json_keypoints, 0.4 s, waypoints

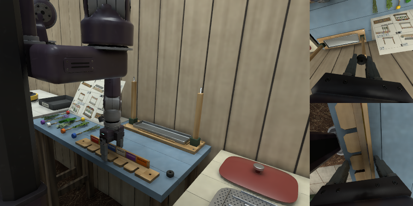R 210 -32 841, 0 1 -100, 100 1 0, 74. L 435 144 1213, 32 -4 -95, 37 93 8, 28. Base. Camera -296 -601 1277, 79 56 -26, 59 -81 5
{"right": {"points": [210.8, -33.6, 961.1, 163.2, -32.5, 841.3, 257.5, -31.8, 840.9]}, "left": {"points": [396.2, 148.7, 1326.3, 443.3, 165.9, 1214.7, 425.8, 121.7, 1210.7]}, "base": [0.0, 0.0, 0.000]}

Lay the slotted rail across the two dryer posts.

{"right": {"points": [210.8, -34.2, 955.6, 163.3, -32.9, 835.7, 257.7, -32.2, 835.5]}, "left": {"points": [395.9, 148.6, 1326.4, 441.2, 161.4, 1214.4, 427.2, 126.3, 1211.2]}, "base": [0.2, -0.3, 0.000]}
